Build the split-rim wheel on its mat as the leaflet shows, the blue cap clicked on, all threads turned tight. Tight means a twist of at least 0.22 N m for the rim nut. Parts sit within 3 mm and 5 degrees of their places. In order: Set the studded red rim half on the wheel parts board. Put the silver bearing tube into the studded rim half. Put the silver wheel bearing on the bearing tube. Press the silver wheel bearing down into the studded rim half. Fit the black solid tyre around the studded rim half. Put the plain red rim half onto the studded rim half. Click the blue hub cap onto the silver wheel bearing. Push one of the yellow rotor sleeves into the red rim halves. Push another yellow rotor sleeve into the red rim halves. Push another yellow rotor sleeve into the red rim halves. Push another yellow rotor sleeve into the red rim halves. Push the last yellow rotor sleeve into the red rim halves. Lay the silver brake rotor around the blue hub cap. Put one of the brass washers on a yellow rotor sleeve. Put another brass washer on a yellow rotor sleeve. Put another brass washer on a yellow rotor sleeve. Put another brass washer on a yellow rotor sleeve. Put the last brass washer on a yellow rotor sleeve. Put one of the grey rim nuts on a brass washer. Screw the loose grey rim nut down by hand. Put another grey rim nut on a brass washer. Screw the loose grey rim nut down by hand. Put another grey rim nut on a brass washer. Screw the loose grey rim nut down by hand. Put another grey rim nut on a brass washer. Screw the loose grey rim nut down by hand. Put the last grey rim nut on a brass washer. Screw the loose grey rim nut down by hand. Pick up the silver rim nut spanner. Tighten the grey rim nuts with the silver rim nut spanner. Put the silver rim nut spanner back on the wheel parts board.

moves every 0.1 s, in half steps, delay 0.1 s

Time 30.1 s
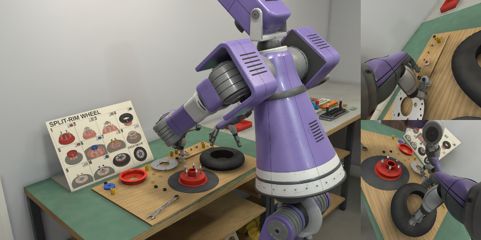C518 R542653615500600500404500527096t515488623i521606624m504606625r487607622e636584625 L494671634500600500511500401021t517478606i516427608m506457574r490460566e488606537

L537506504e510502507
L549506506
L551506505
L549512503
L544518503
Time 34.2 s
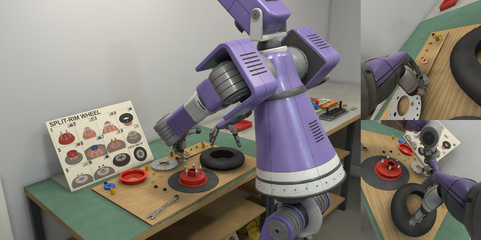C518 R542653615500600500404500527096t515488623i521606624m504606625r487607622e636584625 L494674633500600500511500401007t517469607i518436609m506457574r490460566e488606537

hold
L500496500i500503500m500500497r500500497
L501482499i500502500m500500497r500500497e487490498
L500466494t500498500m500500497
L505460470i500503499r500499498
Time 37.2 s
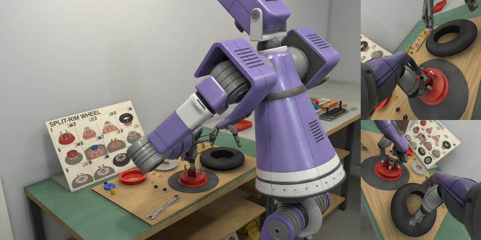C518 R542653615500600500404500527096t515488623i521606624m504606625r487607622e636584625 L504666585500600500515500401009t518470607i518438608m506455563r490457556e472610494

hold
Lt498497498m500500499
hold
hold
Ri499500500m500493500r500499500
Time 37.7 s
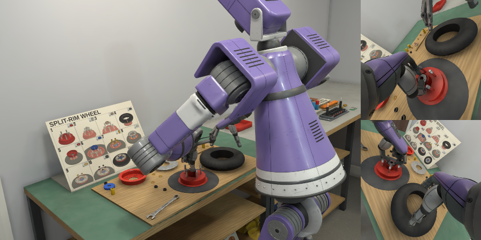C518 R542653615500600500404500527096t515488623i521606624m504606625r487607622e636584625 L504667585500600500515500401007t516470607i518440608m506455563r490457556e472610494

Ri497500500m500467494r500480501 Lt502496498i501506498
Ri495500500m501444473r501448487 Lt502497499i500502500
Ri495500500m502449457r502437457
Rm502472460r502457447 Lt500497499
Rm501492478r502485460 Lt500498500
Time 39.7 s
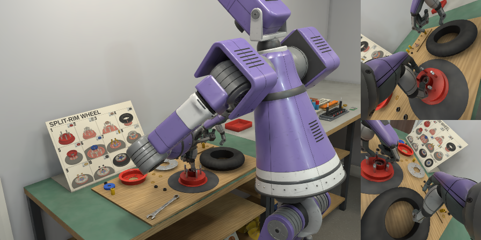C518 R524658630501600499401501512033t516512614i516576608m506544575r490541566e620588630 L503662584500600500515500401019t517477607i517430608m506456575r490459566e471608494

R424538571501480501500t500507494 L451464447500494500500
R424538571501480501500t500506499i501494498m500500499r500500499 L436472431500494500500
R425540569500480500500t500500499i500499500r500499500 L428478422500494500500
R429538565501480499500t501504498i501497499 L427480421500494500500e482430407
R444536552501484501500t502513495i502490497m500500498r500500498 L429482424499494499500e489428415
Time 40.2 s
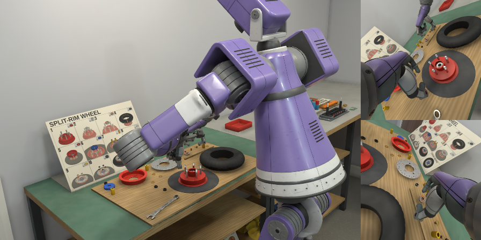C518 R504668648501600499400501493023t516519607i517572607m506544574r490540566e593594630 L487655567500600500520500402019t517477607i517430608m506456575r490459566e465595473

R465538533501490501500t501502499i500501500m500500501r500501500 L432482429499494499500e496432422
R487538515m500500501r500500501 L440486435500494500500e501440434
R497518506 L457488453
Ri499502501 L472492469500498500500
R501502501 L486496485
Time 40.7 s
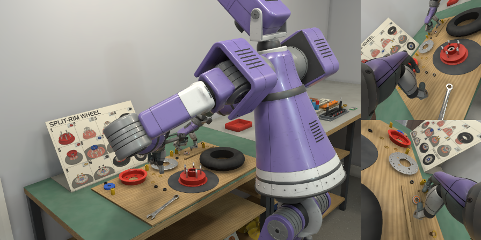C518 R499674652500600500401500489021t517522606i517573607m506544574r490540566e582598626 L473651552500600500524500403019t517477607i517430608m506456575r490459566e465581457

hold
hold
hold
R500512500500504500500
R500522500500506500500
R500526500
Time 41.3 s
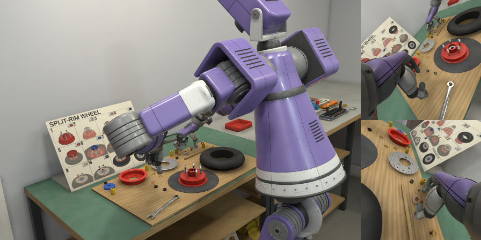C518 R500676652500600500400500491022t517521606i517572608m506544574r490540566e582599625 L473651552500600500524500403019t517477607i517430608m506456575r490459566e465581457

R499522501500502500500
R499516499
hold
hold
hold
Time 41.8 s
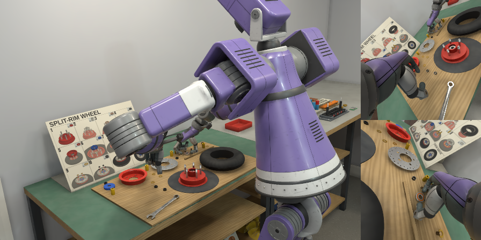C518 R499680653500600500400500492022t517521606i517572608m506544574r490540566e580600623 L473651552500600500524500403019t517477607i517430608m506456575r490459566e465581457

Rt500505500i501494500
Rt500511500i501489500
Rt500502500i500498499m500500499r500500499
Rt500503499i500497498m500500497r500500497
hold
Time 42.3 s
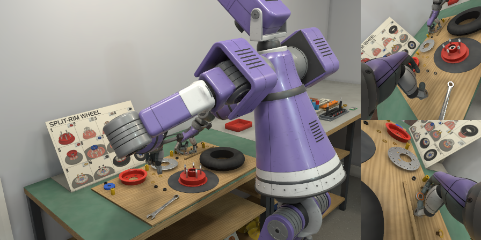C518 R499680653500600500400500492014t517527606i517567608m506544574r490540566e580600623 L473651552500600500524500403019t517477607i517430608m506456575r490459566e465581457

Rt500501499i500498499m500500497r500500497
R500494500i500499500m500500497r500500497
R500484500t500501500i500498500m500500497r500500497
R502472493t500503500i500497500m500500497r500500497
R501464480500496500500t501503500i501497500m500500497r500501498
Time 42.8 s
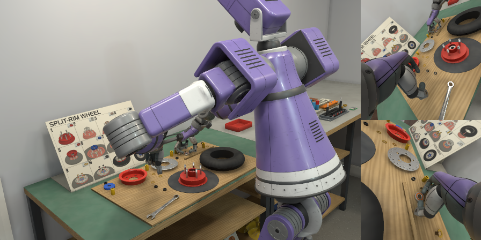C518 R499678652500600500400500492011t517528605i518565607m506544569r490540561e582599625 L473651552500600500524500403019t517477607i517430608m506456575r490459566e465581457

R503464456500492500500t501504499i501497499m500500497r500501498
R504470428500488500500t500503501i500498501m500500507r500500506
R506476413500486500500t500500501i500499501m500500507e538482517
R505486441t500500501m500500507
Ri500499500m500500502
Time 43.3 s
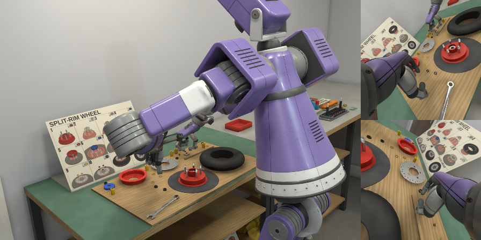C518 R500670637500600500401500483006t517532606i518562608m506544573r490540565e591595629 L473651552500600500524500403019t517477607i517430608m506456575r490459566e465581457

Rm500500501r500500501
R500500500500500500500
R500490500500504500500t500498500i500502500
R500476503500508500500t499494500i499506500
R500480506500518500500t499491500i498510500
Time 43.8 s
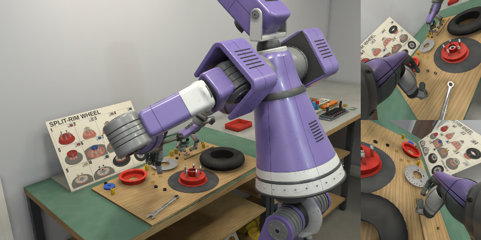C518 R501668636500600500401500485007t517531606i518563607m506544574r490540566e592593630 L473651552500600500524500403019t517477607i517430608m506456575r490459566e465581457

R501496507500528500500t499491501
R500504508500534500500t500495500
R501506510500536500500t500498500i500502500
R500506508500538500500
R501506510500540500500
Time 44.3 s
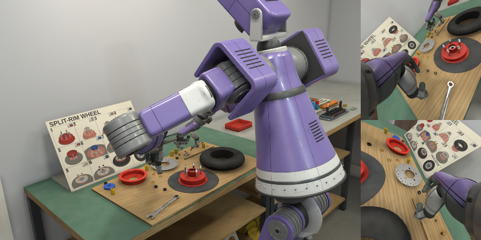C518 R501668638500600500401500512021t517522606i517572608m506544574r490540566e595594629 L473651552500600500524500403019t517477607i517430608m506456575r490459566e465581457

R498504510500538500500
R498506510500538500500
R498506510500538500500
R500506511501540501500
R501506510501540501500e493516490
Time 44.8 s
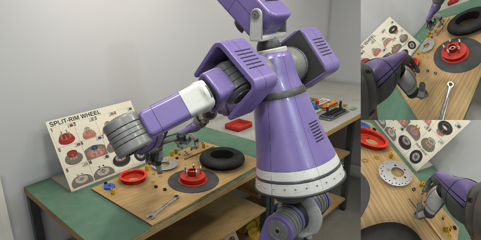C518 R501669641501600500411501546021t517522606i517572608m506544574r490540566e594600626 L473651552500600500524500403019t517477607i517430608m506456575r490459566e465581457

R500506508500538500500
R498504510500536500500
R500506508500538500500
R500506508500538500500
R501506510501538499500
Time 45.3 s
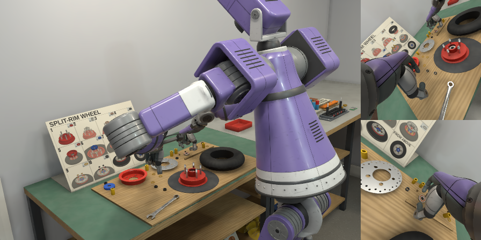C518 R501670643500600500433500574021t517522606i517572608m506544574r490540566e591604623 L473651552500600500524500403019t517477607i517430608m506456575r490459566e465581457

R501506510501536499500
R500506508500536500500
R500506508500538500500
R498506510500538500500
R498506510501538499500e468504486
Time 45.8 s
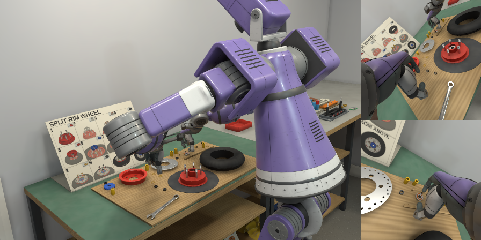C518 R501672646500600500462500592021t517522606i517572608m506544574r490540566e584608619 L473651552500600500524500403019t517477607i517430608m506456575r490459566e465581457

R500506508500538500500
R500504508500538500500
R501506510500538500500
R498506510501538499500
R500506511501536499500
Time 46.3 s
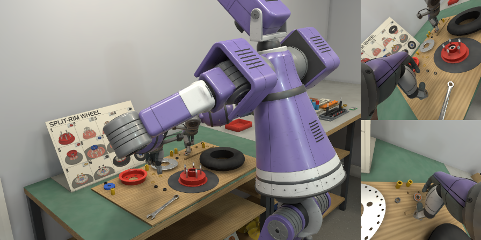C518 R501673649500600499496501600021t517522606i517572608m506544574r490540566e575609614 L473651552500600500524500403019t517477607i517430608m506456575r490459566e465581457

R500506508500536500500
R500504508500534500500
R500504506501528499500
R500502506501518499500
R500502503500510500500
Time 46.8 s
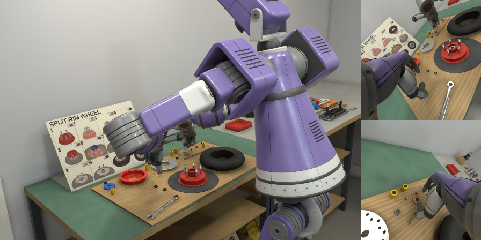C518 R500675651500600500525500597021t517522606i517572608m506544574r490540566e566609610 L473651552500600500524500403019t517477607i517430608m506456575r490459566e465581457

hold
hold
hold
R501512499
R501522499
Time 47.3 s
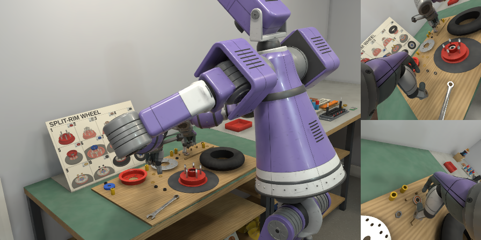C518 R500676651500600500528500596021t517522606i517572608m506544574r490540566e565609609 L473651552500600500524500403019t517477607i517430608m506456575r490459566e465581457

R501526499
R500520500
R500514500
hold
hold
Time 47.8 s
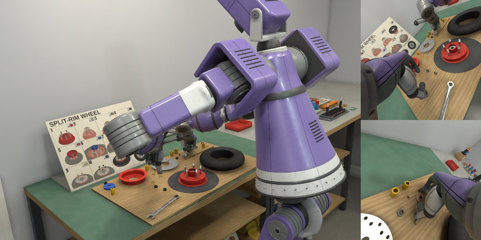C518 R501680651500600499528501596021t517522606i517572608m506544574r490540566e564609607 L473651552500600500524500403019t517477607i517430608m506456575r490459566e465581457

hold
Rt500505500i500494500
Rt501511500i501489500
Rt500502500i500498500r500500499
R500500500t500503499i500498499m500500497r500500497
R500494500t500500499i500501499
R500482500i500499499m500500497r500500497
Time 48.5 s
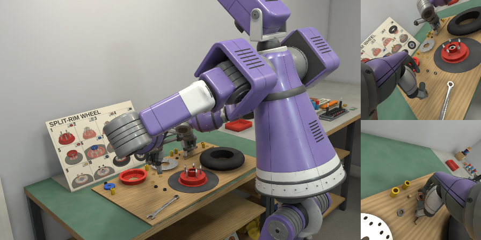C518 R501680651500600500528500596013t517527606i517567607m506544573r490540564e564609607 L473651552500600500524500403019t517477607i517430608m506456575r490459566e465581457

R499470493500496500500t500501500i500498500m500500497r500500497e516494518
R501464477500490500500t500502500i500498500m500500497r500501498
R503466456500480500500i500498500m500500497r500501498
R505474435500470500500t500504501i500497501m500500505r500500505
R506480421500464500500t500499500i500500501
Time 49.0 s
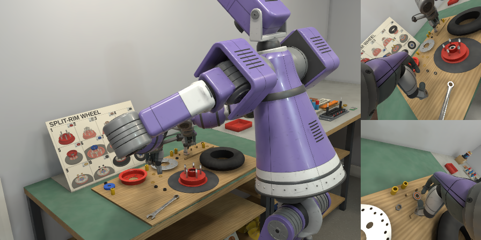C518 R501672644500600500517500598010t517529606i518565607m506544568r490541561e572611612 L473651552500600500524500403019t517477607i517430608m506456575r490459566e465581457

R504482428500466500500t500502499i500498499m500500504r500500503
R503492462t500501500i500499500m500500502r500500501
Rt500501500i500497499m499500500
Rt500501501i500498501m500500501
Rt500501500i500499500
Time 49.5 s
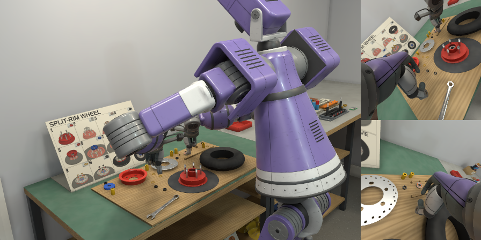C518 R502670633500600500499500600007t517531606i518563607m506543574r490540566e578613612 L473651552500600500524500403019t517477607i517430608m506456575r490459566e465581457

R501498501i500499499m501500500
R500488508500504500500t500498499i500502499
R499484520500510500500t500493500i499507500
R496500539500518500500t500490501i499510501m499500500
R496520555500524500500
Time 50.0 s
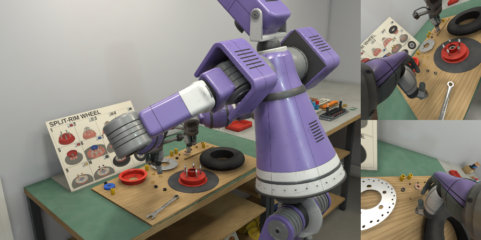C518 R502668636500600500504500600012t517528606i517566607m507543574r490540566e576611613 L473651552500600500524500403019t517477607i517430608m506456575r490459566e465581457

R496528561500526500500
R496528558500526500500
R495522545500522500500
R497514532501516501500
R499508517
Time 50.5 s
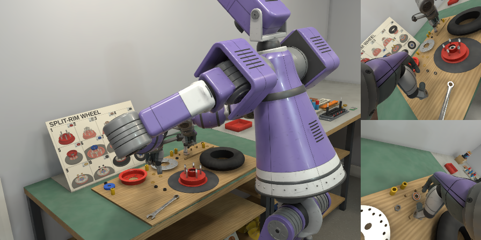C518 R501674650500600499526501597021t517522607i517572608m506543574r490540566e566609610 L473651552500600500524500403019t517477607i517430608m506456575r490459566e465581457

hold
hold
R499502499
R500512500
R500522500
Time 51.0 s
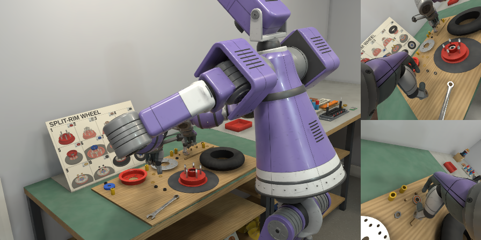C518 R501676651500600500527500596021t517522607i517572608m506543574r490540566e566609609 L473651552500600500524500403019t517477607i517430608m506456575r490459566e465581457

R501526499
R500522500
R500512500
hold
hold
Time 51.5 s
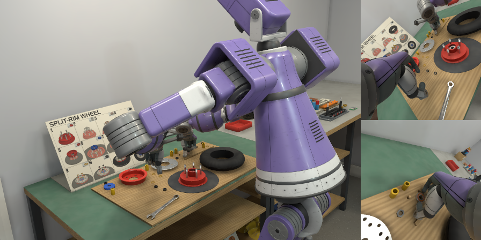C518 R501680651500600500527500596021t517522607i517572608m506543574r490540566e564610607 L473651552500600500524500403019t517477607i517430608m506456575r490459566e465581457

Rt500505500i500494500
Ri501490500
Ri500495500
Ri501495500
Rt499499499i500498499
Rt500501498i501496498m500500498r500500498
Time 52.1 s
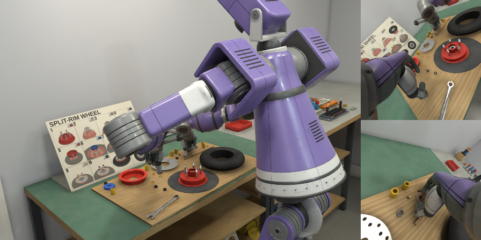C518 R501680651500600500527500596014t517525607i518565608m506543574r490540566e564610607 L473651552500600500524500403019t517477607i517430608m506456575r490459566e465581457

R500494500t500503498m501500497r500500497
R500482500t501505498i501495498m501500497
R500472492500496500500m500500497r500500497
R501466477500490500500t500504499m500500497r500500497
R503466456500480500500i501494498m500500497e540506520
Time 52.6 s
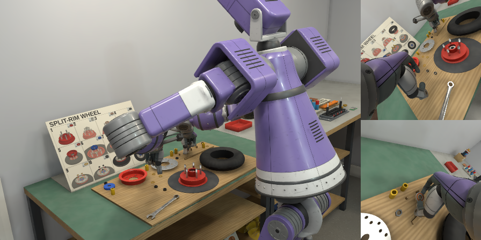C518 R501675649500600500524500597012t518527607i518565608m506543569r490540561e568610610 L473651552500600500524500403019t517477607i517430608m506456575r490459566e465581457

R505472435499470499500m500500497r500500497e547510519
R506480421499464499500e546512512
R506482415500462500500m500500497r500501497
R506478415500460500500
R506480415499460499500
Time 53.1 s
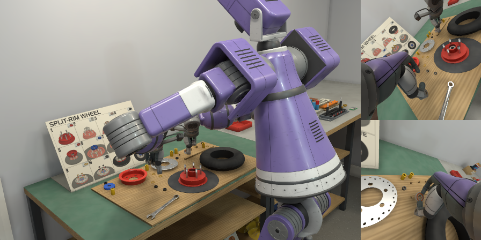C518 R502668629500600501492499600012t517527607i518564608m506543565r490541557e580613613 L473651552500600500524500403019t517477607i517430608m506456575r490459566e465581457

R506480415499462499500m500501498r500501499
R506482415497462500500
R506482418497462500500e515500505
R505480417500462500500m500501499r500501499e508498506
R505478417500460500500
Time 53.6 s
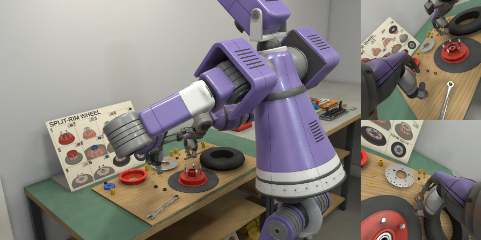C518 R504663607500600500458500591012t517527607i518564608m506544563r490542556e585614613 L473651552500600500524500403019t517477607i517430608m506456575r490459566e465581457

R505480417500462500500
R505482420499462499500
R504486425499466499500
R504498442499474499500
R503518468500486500500e500502497
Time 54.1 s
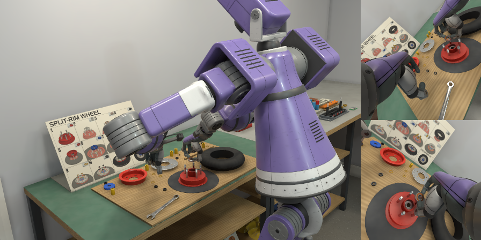C518 R505659587500600500432500573013t517527607i518564608m506545562r490543556e585615612 L473651552500600500524500403019t517477607i517430608m506456575r490459566e465581457

R502524487499494501500
hold
hold
hold
R499502501499500496500
R499504501498500491500
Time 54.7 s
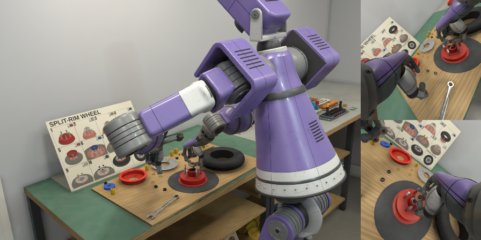C518 R506662585500600500430500571013t517527607i518564608m506545562r490543556e585615612 L473651552500600500524500403019t517477607i517430608m506456575r490459566e465581457

R499504501498500489500
R500504500496500487500
R500504500498500486500
R499504501496500487500
R500506503496500490500
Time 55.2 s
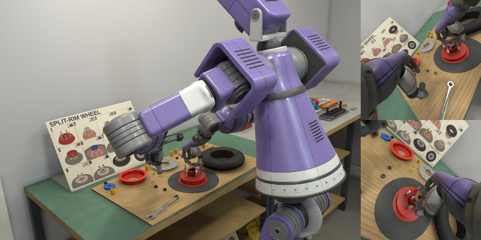C518 R506663585511599497430510571013t517527607i518564608m506545562r490543556e581615611 L473651552500600500524500403019t517477607i517430608m506456575r490459566e465581457

R500508503498500491500
R500510500
R500510500
R501512499
R501512501
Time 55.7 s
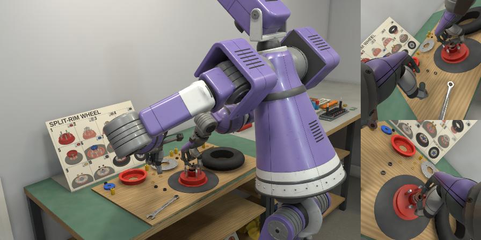C518 R506666586516599496431514571013t517527607i518564608m506545562r490543556e580615611 L473651552500600500524500403019t517477607i517430608m506456575r490459566e465581457

R500508500
hold
hold
hold
Rt500502499i500497499
Rt500501500i500499500
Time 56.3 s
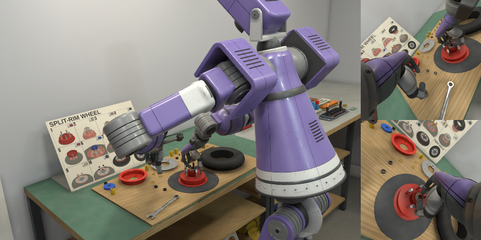C518 R506667586516599496431514571013t517527607i518564608m506545562r490543556e580616610 L473651552500600500524500403019t517477607i517430608m506456575r490459566e465581457

Rt500499500i500501500
Rt500498500i500502500
Rt500497500i500503500
Rt500496500i500505500m500500501r500500501
Rt499497499i499506499m500499505r500499505
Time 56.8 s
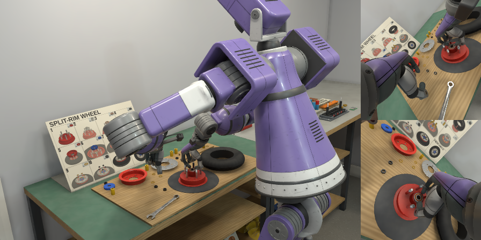C518 R506667586516599496431514571017t517524608i518568608m506545562r490543556e580616610 L473651552500600500524500403019t517477607i517430608m506456575r490459566e465581457

Ri499504499m500498507r500497506
Rm500498508r500497507
Rm500500506r500499505
R500494500m500501505r500500504
R500484500
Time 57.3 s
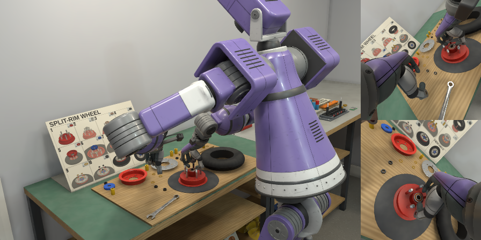C518 R506667586516599496431514571020t516522606i517572607m506543573r490540565e580615610 L473651552500600500524500403019t517477607i517430608m506456575r490459566e465581457

R500480500
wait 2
R500500500
hold
Rt501506500i501495500
Rt501511500i501489500
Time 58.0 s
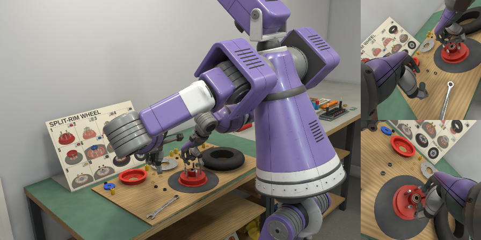C518 R506664586516599496431514571019t517523607i517571607m506544574r490540566e580615611 L473651552500600500524500403019t517477607i517430608m506456575r490459566e465581457

Rt501511500i501488501
Rt500508500i501490501
hold
Rt500503500
Rt500496499i501496498
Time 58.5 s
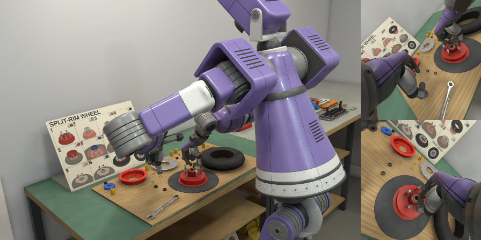C518 R506664586516599496431514571000t517535607i518557609m506544574r490540566e580615611 L473651552500600500524500403019t517477607i517430608m506456575r490459566e465581457

Rt500497499i500500499
Rt500501499i500500499
Rt501505498i501496498m500500499r500500499
Rt500501500i500501500m500499500r500500501
Rt500501500i500499500
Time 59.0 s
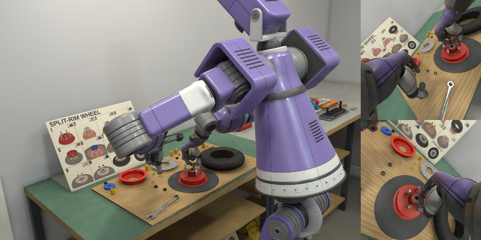C518 R506664586516599496431514571000t518536605i519554606m507544574r490540565e580615611 L473651552500600500524500403019t517477607i517430608m506456575r490459566e465581457

R500500500500500503500t500500501i499503501m500500501r500500501
R500500500498500507500t500501501
R500500500497500508500
R500500500495502510500
R500500500495502510500
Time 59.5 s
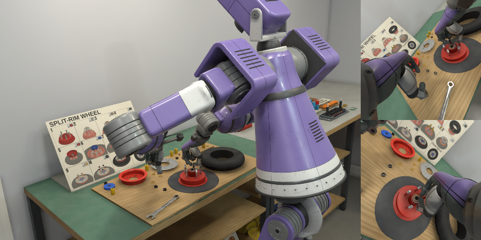C518 R506664585510599494431512571000t518536606i519557607m507544575r490540566e583615611 L473651552500600500524500403019t517477607i517430608m506456575r490459566e465581457

R500500500497502511500
R500500497495500513500
R501500499494500511500
R500500500497502511500
R499500499497502511500e515498505
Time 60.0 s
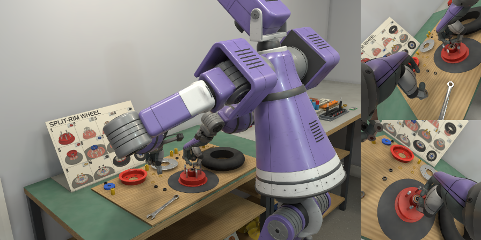C518 R505664585500599490430507571000t518537606i518557607m507544575r490540566e588616612 L473651552500600500524500403019t517477607i517430608m506456575r490459566e465581457

R501502499495500510500
R500500500495500510500
R500502497497500511500
R500500500495500513500
R500500500495500513500
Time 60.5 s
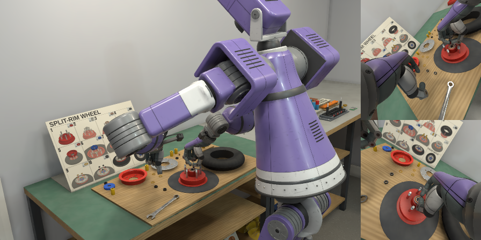C518 R505664585490599486430503571000t518537606i519557607m507544575r490540566e593616613 L473651552500600500524500403019t517477607i517430608m506456575r490459566e465581457

R500500500495500510500
R500504500497500508500
R500508500497500508500
R501514499
R500518500
